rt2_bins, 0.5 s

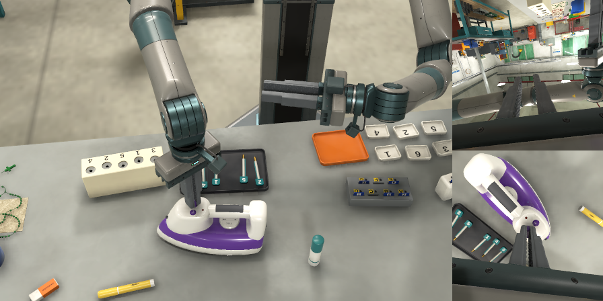R 800 -290 991, -1 -1 -100, 63 -78 0, 5. L 615 -128 1143, -15 -99 -1, 99 -15 0, 24. Camera 1455 -178 1916, -65 -4 -76, -3 100 -2

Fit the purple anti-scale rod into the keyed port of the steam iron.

0 128 128 133 128 128 128 255 128 128 128 128 128 128 208
